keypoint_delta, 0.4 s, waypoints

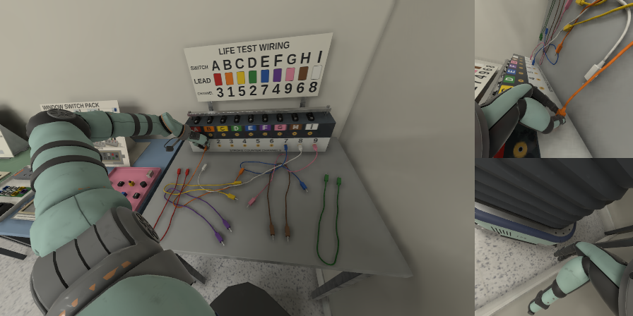R 219 965 -289, 19 88 -43, -23 47 85, 81, tips 13 -10 103, 18 89 104, 3 90 105. L -193 451 568, 5 91 41, -99 0 11, 0, tips 15 -30 104, 14 -48 105, 5 -37 53. Base. Head 41 37. Camera 1347, -7 68 73, 99 10 0

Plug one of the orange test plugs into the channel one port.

R500499501501501501501501501t500500500i500500500m500500500 L501501507499499501499499501t504465479i507535475m500500500 B500500499
